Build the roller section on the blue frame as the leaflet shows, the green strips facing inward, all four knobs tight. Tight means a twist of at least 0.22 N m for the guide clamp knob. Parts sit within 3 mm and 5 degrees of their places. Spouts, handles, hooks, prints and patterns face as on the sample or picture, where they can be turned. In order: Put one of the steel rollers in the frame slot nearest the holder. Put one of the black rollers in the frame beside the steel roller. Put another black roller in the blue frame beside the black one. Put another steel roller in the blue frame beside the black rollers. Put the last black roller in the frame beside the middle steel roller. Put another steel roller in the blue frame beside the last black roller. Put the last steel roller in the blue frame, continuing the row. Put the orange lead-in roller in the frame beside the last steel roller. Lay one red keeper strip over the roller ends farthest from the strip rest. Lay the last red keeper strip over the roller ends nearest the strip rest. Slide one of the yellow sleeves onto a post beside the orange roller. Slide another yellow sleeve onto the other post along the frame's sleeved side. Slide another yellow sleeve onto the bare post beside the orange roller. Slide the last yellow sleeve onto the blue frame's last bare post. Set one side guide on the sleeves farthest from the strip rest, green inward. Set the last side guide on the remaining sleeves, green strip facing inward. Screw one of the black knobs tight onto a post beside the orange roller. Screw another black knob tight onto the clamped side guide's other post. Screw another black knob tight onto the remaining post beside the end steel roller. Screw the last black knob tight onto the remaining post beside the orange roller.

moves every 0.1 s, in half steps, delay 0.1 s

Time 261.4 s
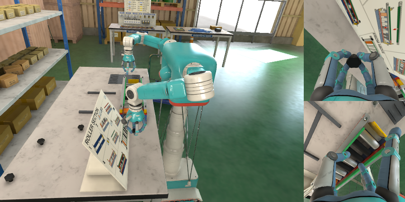C529 R467633604499600500600501500032t500477623i592500612m500523623r406500611e485586671 L491650445500600500404500472026t500517622i519500622m500477622r479500622e547568406

R539490606 L510482609500472500500e428490524
R539490606 L513480609500472500500e422490530
R537490604 L515480607501472499500e418492537
R536490600 L518482607503472500500
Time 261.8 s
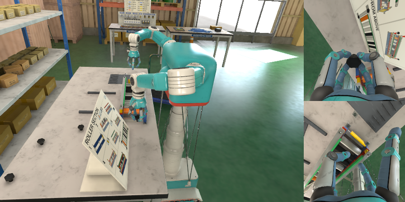C529 R475632626500600500600500500032t500477623i592500612m500523623r406500611e509577687 L493646468500600500412500453026t500517622i519500622m500477622r479500622e532567411

R532490593 L518482607501472501500
R526492576 L519482609500474500500
R520494556 L518482607501474499500e411486584
R511496531 L516482606501472499500
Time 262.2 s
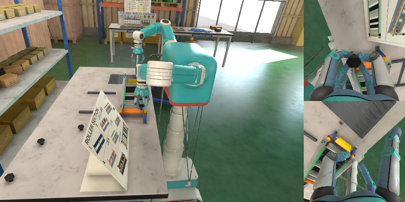C529 R482630644500600500600500500032t500477623i592500612m500523623r406500611e533564691 L496643491500600500422500437026t500517622i519500622m500477622r479500622e512566422

L516482603501474501500
L516486586501478501500
L512494565501482499500i467499477m501537475r535499476
L507506538
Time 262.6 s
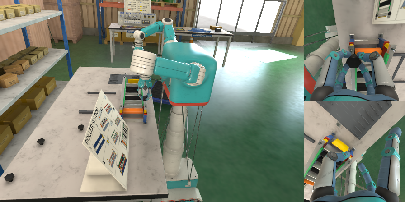C529 R482630647500600500600500500032t500477623i592500612m500523623r406500611e537561691 L499640511500600500434500425026t500517622i519500622m500477622r479500622e497563441

L504518516500496500500
L501514504
hold
hold
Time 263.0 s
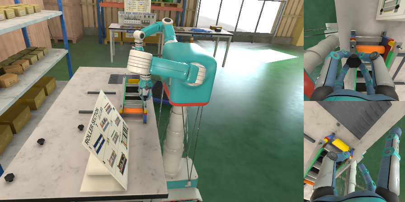C529 R482630647500600500600500500032t500477623i592500612m500523623r406500611e537561691 L500643515500600500437500423026t500517622i519500622m500477622r479500622e493564447

hold
L507508484
L511518472
L508522475
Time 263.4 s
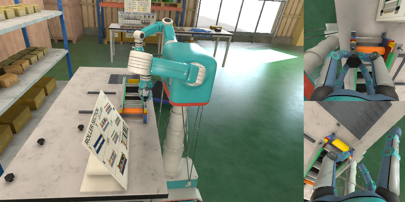C529 R482630647500600500600500500032t500477623i592500612m500523623r406500611e537561691 L500643514500600500437500423026t500517622i519500622m500477622r479500622e493565446

L506520486501500499500
L503514497i467499478m501537475r534499477
L501508501i467499478m501537475r534499477
L500504503i467499477m501537474r534499476
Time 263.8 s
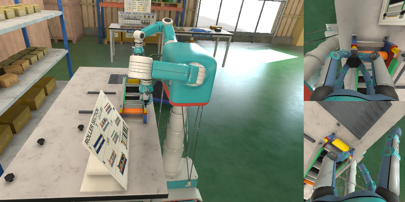C529 R482630647500600500600500500032t500477623i592500612m500523623r406500611e537561691 L501648510501600501437501423026t500517622i519500622m500477622r479500622e494568443

L501502504t500473481i467499477m501537474r535499476
L500502506i467499477m501537474r534499476
L499502504i467499478m501537475r534499477
L500502503i467499478m501537475r534499477
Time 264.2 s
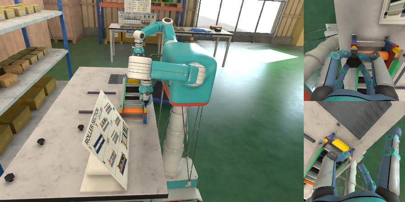C529 R482630647500600500600500500032t500477623i592500612m500523623r406500611e537561691 L501649511501600500437501423026t500517622i519500622m500477622r479500622e493569444

L501504501i467499478m501537475r534499477
L500504500i467499478m501537475r534499477
L501502499i467499478m501537475r534499477
L500500500i467499478m501537475r534499477
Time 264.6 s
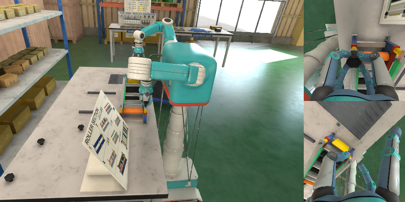C529 R482630647500600500600500500032t500477623i592500612m500523623r406500611e537561691 L501650511501600500437501423026t500517622i519500622m500477622r479500622e493570444

Li467498478m501537475r534499477
Li467498478m501537474r534498477
Li467498478m501537474r534498477
L501498501500502500500t500474483i470498480m501535476r533498479
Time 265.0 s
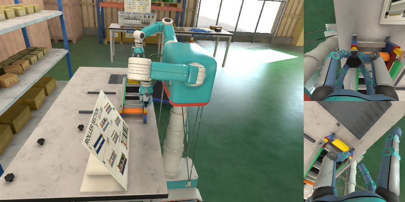C529 R482630647500600500600500500032t500477623i592500612m500523623r406500611e537561691 L501651511501600500437501423026t500517622i519500622m500477622r479500622e493570444

L501500501500514500500t500476485i472498484m502533480r530498482e499494507
L501502504500534500500t500478487i475498486m502531482r528498484
L501502504500566500500t500479487i476498487m502529483r526498485
L503502503501594501500t500480488i477498488m502528484r525498486
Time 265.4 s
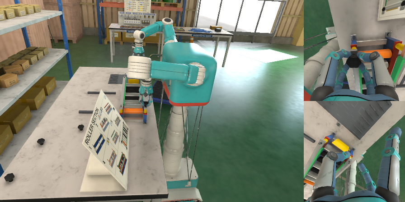C529 R482630647500600500600500500032t500477623i592500612m500523623r406500611e537561691 L501651511501600500424501435026t500517622i519500622m500477622r479500622e493569445

L503502503501606501500i478498488m502527485r524498487e499498504
L503502503500608500500t500480489i479498489m502526486r523498488
L504502501500610500500t500481489i479498489m502526486r523498488
L504502501500610500500i479498489m502526486r523498488
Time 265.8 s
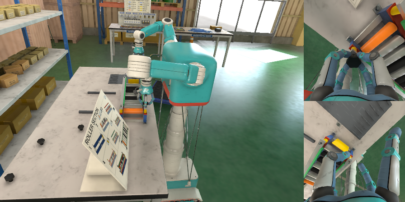C529 R482630647500600500600500500032t500477623i592500612m500523623r406500611e537561691 L501651511500600500400500505026t500517622i519500622m500477622r479500622e493569445

L506502500500610500500i479498490m502525487r523498489e500494506
L504502499500610500500i480498490m502525487r522498489
L506502497499610499500i480498490m502525487r522498489
L506502497499610499500i480498490m502525487r522498489
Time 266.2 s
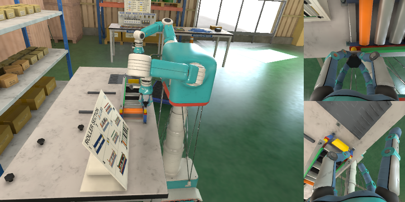C529 R482630647500600500600500500032t500477623i592500612m500523623r406500611e537561691 L501651511500600501434500575027t500518622i519500622m500477623r479500622e493568446

L504502496500610500500i480498490m502525487r522498489e500496503
L504502496500608500500i480498490m502525487r522498489
L503502494500608500500i480498490m502525487r522498489
L503502494500610500500i480498490m502525487r522498489
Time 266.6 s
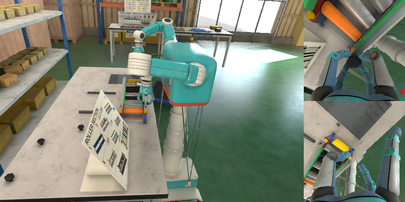C529 R482630647500600500600500500032t500477623i592500612m500523623r406500611e537561691 L501651512500600501508499600027t500518623i519500622m500477623r479500622e493567446

L500502494499610501500i480498490m503525487r522498489e500496503
L500502494499610501500i480498490m503525487r522498489
L500502494499610501500i480498490m503525487r522498488
L497502494500610500500i480498490m503525487r522498489e501498499
